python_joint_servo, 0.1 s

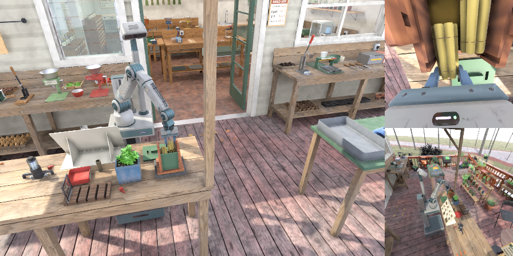R joints -37 33 1 103 -1 43 38, 460 317 128, 1 1 -100, 0 -100 -1, 44. Torso joints 592. Base. Camera 1790 224 1034, -85 16 -51, 20 98 -3
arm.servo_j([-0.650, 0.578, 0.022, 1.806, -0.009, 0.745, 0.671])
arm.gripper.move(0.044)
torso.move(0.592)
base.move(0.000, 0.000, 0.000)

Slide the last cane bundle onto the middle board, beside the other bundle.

arm.servo_j([-0.639, 0.599, 0.021, 1.776, -0.010, 0.752, 0.659])
arm.gripper.move(0.034)
